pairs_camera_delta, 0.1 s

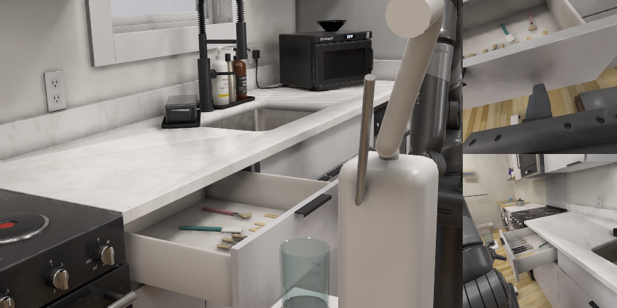R 284 140 1492, -64 51 57, 54 -23 81, 0. Camera 574, -4 -97 -24

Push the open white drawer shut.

position x=-3 y=+0 z=+2 rotation rx=+0.0 ry=+0.0 rz=-0.1 grip=+1
